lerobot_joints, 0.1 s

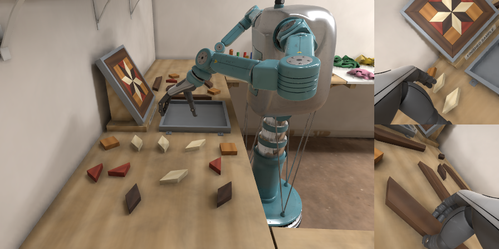R joints 46 99 -82 107 115 -11 -38, 353 -485 22, 0 0 -100, 94 34 0, 38, tips 15 21 124, 21 73 125, 4 74 125. L joints 56 76 -56 126 52 -63 48, 462 316 142, 0 0 -100, -99 10 0, 96, tips 15 12 123, 21 -106 124, 4 -106 125. Torso joints 296. Base. Camera 390 1122 519, 5 -88 -47, -100 -5 0
{"right_j1.pos": 46.1, "right_j2.pos": 99.0, "right_j3.pos": -82.4, "right_j4.pos": 106.5, "right_j5.pos": 114.9, "right_j6.pos": -11.1, "right_j7.pos": -38.2, "right_grip.pos": 39, "right_thumb_x.pos": 15.3, "right_thumb_y.pos": 20.6, "right_thumb_z.pos": 124.3, "right_index_x.pos": 21.1, "right_index_y.pos": 73.0, "right_index_z.pos": 125.2, "right_middle_x.pos": 4.2, "right_middle_y.pos": 73.7, "right_middle_z.pos": 125.0, "left_j1.pos": 56.3, "left_j2.pos": 76.1, "left_j3.pos": -56.4, "left_j4.pos": 126.2, "left_j5.pos": 52.1, "left_j6.pos": -62.8, "left_j7.pos": 47.9, "left_grip.pos": 100, "left_thumb_x.pos": 15.1, "left_thumb_y.pos": 12.0, "left_thumb_z.pos": 123.1, "left_index_x.pos": 21.2, "left_index_y.pos": -105.7, "left_index_z.pos": 124.2, "left_middle_x.pos": 4.1, "left_middle_y.pos": -106.2, "left_middle_z.pos": 125.3, "t1.pos": 296.1, "forward.pos": 0.0, "left.pos": 0.0, "turn_left.pos": 0.0}

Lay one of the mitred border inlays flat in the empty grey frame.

{"right_j1.pos": 46.1, "right_j2.pos": 99.1, "right_j3.pos": -82.4, "right_j4.pos": 106.6, "right_j5.pos": 114.8, "right_j6.pos": -11.2, "right_j7.pos": -38.2, "right_grip.pos": 20, "right_thumb_x.pos": 16.3, "right_thumb_y.pos": 39.3, "right_thumb_z.pos": 119.8, "right_index_x.pos": 21.1, "right_index_y.pos": 61.3, "right_index_z.pos": 122.8, "right_middle_x.pos": 4.3, "right_middle_y.pos": 68.1, "right_middle_z.pos": 123.3, "left_j1.pos": 56.3, "left_j2.pos": 76.1, "left_j3.pos": -56.4, "left_j4.pos": 126.2, "left_j5.pos": 52.1, "left_j6.pos": -62.8, "left_j7.pos": 47.9, "left_grip.pos": 100, "left_thumb_x.pos": 15.1, "left_thumb_y.pos": 12.0, "left_thumb_z.pos": 123.1, "left_index_x.pos": 21.2, "left_index_y.pos": -105.7, "left_index_z.pos": 124.2, "left_middle_x.pos": 4.1, "left_middle_y.pos": -106.2, "left_middle_z.pos": 125.3, "t1.pos": 296.1, "forward.pos": -0.2, "left.pos": -0.1, "turn_left.pos": 0.0}
